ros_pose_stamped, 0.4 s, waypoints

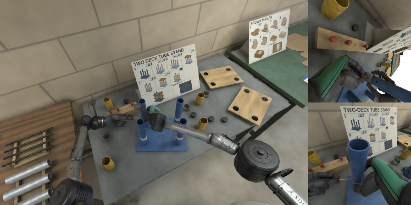R 590 270 98, 10 53 -84, 95 -30 -7, 36, tips 15 19 124, 24 70 125, 7 71 125, -10 43 56, -22 42 51. L 584 352 90, 3 -100 1, -64 -2 77, 5, tips 16 -35 124, 24 -55 126, 6 -55 125, -10 -42 56, -22 -42 51. Base. Camera 172 164 770, 61 8 -79, 7 -100 -4
right_pose: {position: {x: 0.5900, y: 0.2703, z: 0.0980}, orientation: {x: -0.780, y: -0.560, z: -0.202, w: 0.192}}
right_gripper: {position: 0.0363}
right_thumb: {thumb_x: 0.0147, thumb_y: 0.0195, thumb_z: 0.1242}
right_index: {index_x: 0.0237, index_y: 0.0703, index_z: 0.1251}
right_middle: {middle_x: 0.0070, middle_y: 0.0712, middle_z: 0.1250}
right_ring: {ring_x: -0.0100, ring_y: 0.0432, ring_z: 0.0558}
right_little: {little_x: -0.0220, little_y: 0.0416, little_z: 0.0506}
left_pose: {position: {x: 0.5842, y: 0.3523, z: 0.0900}, orientation: {x: 0.666, y: -0.230, z: 0.252, w: 0.663}}
left_gripper: {position: 0.0049}
left_thumb: {thumb_x: 0.0158, thumb_y: -0.0352, thumb_z: 0.1243}
left_index: {index_x: 0.0244, index_y: -0.0547, index_z: 0.1258}
left_middle: {middle_x: 0.0062, middle_y: -0.0555, middle_z: 0.1253}
left_ring: {ring_x: -0.0100, ring_y: -0.0425, ring_z: 0.0561}
left_little: {little_x: -0.0217, little_y: -0.0418, little_z: 0.0511}
base: {forward: 0.0000, left: 0.0000, turn_left: 0.000}

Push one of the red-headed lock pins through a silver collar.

right_pose: {position: {x: 0.5901, y: 0.2703, z: 0.0982}, orientation: {x: -0.780, y: -0.560, z: -0.202, w: 0.192}}
right_gripper: {position: 0.0217}
right_thumb: {thumb_x: 0.0177, thumb_y: 0.0345, thumb_z: 0.1212}
right_index: {index_x: 0.0226, index_y: 0.0627, index_z: 0.1234}
right_middle: {middle_x: 0.0066, middle_y: 0.0644, middle_z: 0.1230}
right_ring: {ring_x: -0.0101, ring_y: 0.0434, ring_z: 0.0557}
right_little: {little_x: -0.0217, little_y: 0.0416, little_z: 0.0505}
left_pose: {position: {x: 0.5842, y: 0.3491, z: 0.0904}, orientation: {x: 0.666, y: -0.230, z: 0.252, w: 0.663}}
left_gripper: {position: 0.0000}
left_thumb: {thumb_x: 0.0190, thumb_y: -0.0473, thumb_z: 0.1203}
left_index: {index_x: 0.0220, index_y: -0.0463, index_z: 0.1227}
left_middle: {middle_x: 0.0059, middle_y: -0.0516, middle_z: 0.1234}
left_ring: {ring_x: -0.0106, ring_y: -0.0420, ring_z: 0.0566}
left_little: {little_x: -0.0211, little_y: -0.0410, little_z: 0.0518}
